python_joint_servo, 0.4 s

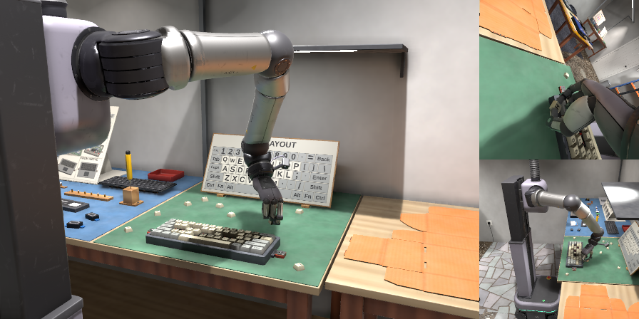R joints 100 33 31 86 108 76 -1, 414 -277 41, 1 -1 -100, -77 -64 0, 6, tips 15 25 91, 15 50 92, 5 37 55, -8 34 50. Torso joints 807. Base. Camera -497 -587 421, 89 39 -22, 40 -92 -1
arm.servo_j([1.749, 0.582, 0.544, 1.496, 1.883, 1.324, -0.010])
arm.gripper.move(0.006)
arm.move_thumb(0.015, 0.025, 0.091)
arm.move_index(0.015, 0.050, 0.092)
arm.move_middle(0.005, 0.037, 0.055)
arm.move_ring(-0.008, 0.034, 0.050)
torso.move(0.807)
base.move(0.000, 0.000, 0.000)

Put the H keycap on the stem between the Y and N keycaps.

arm.servo_j([1.829, 0.361, 0.502, 1.962, 1.555, 1.222, 0.123])
arm.gripper.move(0.000)
arm.move_thumb(0.015, 0.028, 0.090)
arm.move_index(0.016, 0.047, 0.091)
arm.move_ring(-0.008, 0.035, 0.050)
